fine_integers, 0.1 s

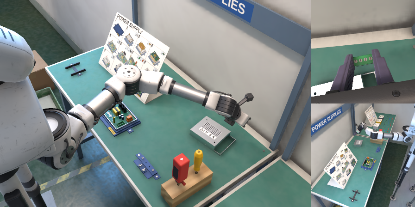R 966 -62 116, 62 14 -77, 22 -97 0, 30. Base. Camera 211 -682 1094, 35 62 -70, 87 -49 0
96622,-6150,11614,-28676,-3248,-10267,2961,0,0,0

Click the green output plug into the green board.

93544,-3788,15623,-28288,-4587,-9930,0,12,15,-1
